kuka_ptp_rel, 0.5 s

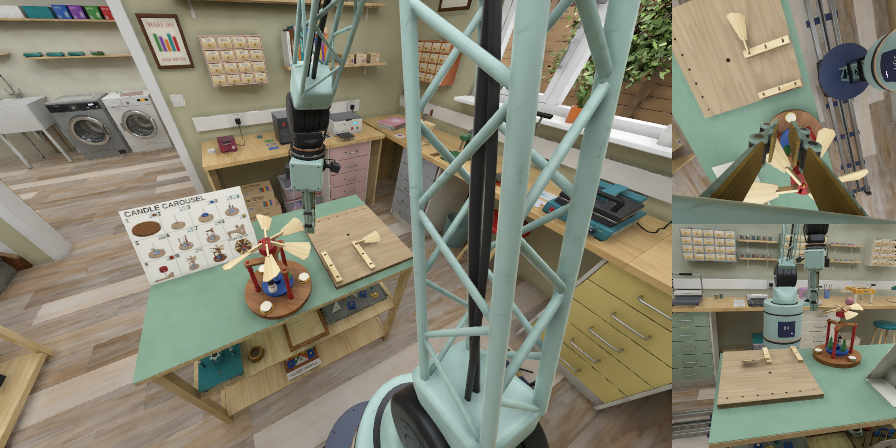R joints 0 17 124 5 38 111, 599 15 279, 1 6 -100, -90 43 1, 21. Torso joints 180. Base. Camera 57 175 758, 69 -32 -65, -42 -91 0

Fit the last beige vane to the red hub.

PTP_REL {A1 10.64, A2 7.28, A3 -1.45, A4 0.84, A5 -4.90, A6 -22.56}
